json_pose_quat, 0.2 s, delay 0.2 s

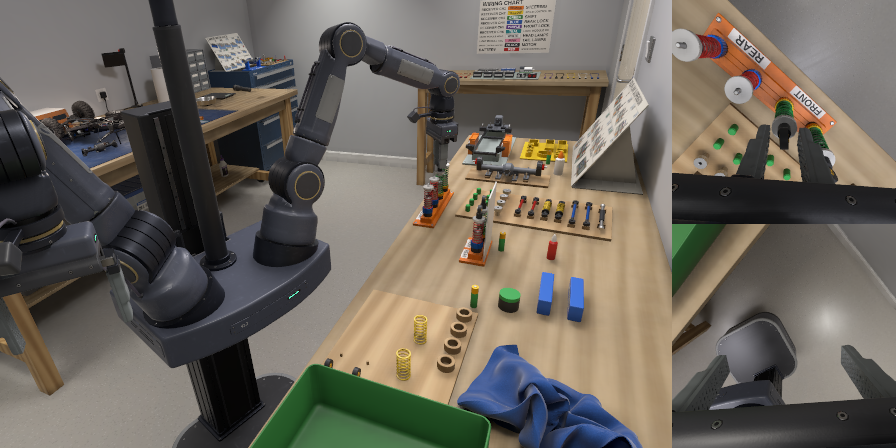R 310 -378 255, 0 1 -100, -39 -92 -1, 110. L 195 638 138, 0 0 -100, -82 57 0, 27. Base. Camera 854 -449 589, -64 62 -45, 72 69 -7
{"right": {"position": [0.310, -0.378, 0.255], "rotation": [0.004, -0.980, 0.197, 0.000], "gripper": 0.110}, "left": {"position": [0.195, 0.638, 0.138], "rotation": [0.000, -0.463, 0.887, -0.001], "gripper": 0.027}, "base": [0.000, 0.000, 0.000]}

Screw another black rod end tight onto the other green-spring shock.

{"left": {"rotation": [-0.001, -0.517, 0.856, -0.001]}}
